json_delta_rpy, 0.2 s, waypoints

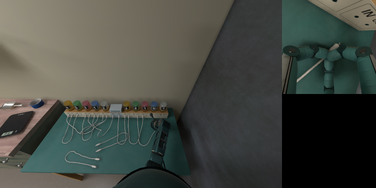R 585 -3 10, 55 -20 -81, 9 -95 29, 1, tips 0 -10 137, 5 3 133, -10 6 136. Base. Head 17 43. Camera 110 25 800, 70 22 -68, 30 -96 0

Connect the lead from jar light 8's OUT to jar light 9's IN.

{"arm": {"position": {"x": -5.4, "y": -1.6, "z": 18.4}, "rotation": {"roll": 0.1, "pitch": -0.2, "yaw": -0.1}, "grip": 0.08, "thumb": {"thumb_x": 0.0, "thumb_y": 19.5, "thumb_z": -16.0}, "index": {"index_x": -18.0, "index_y": -10.0, "index_z": -17.5}, "middle": {"middle_x": 22.5, "middle_y": -13.0, "middle_z": -23.0}}, "base": {"forward": -0.1, "left": 0.0, "turn_left": 0.0}, "head": {"pan": -0.1, "tilt": 0.0}}
